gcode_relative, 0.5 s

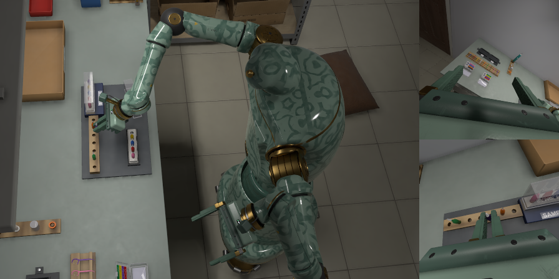R 683 -87 857, 69 1 -72, 2 -100 0, 11. L 383 472 1197, 83 17 -53, 31 -93 20, 110. Base. Camera 536 965 2573, -12 -49 -86, -99 10 8

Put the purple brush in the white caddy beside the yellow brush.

T1 G91 G1 X-91.8 Y-0.4 Z17.4 A0.0 B0.0 C0.0 S7.9
